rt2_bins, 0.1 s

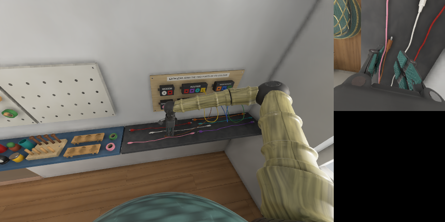R 666 -102 770, 0 1 -100, 100 -6 0, 39. Base. Camera 134 -12 1434, 76 -10 -65, -13 -99 0

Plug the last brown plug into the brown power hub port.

0 125 129 121 128 128 124 210 128 128 128
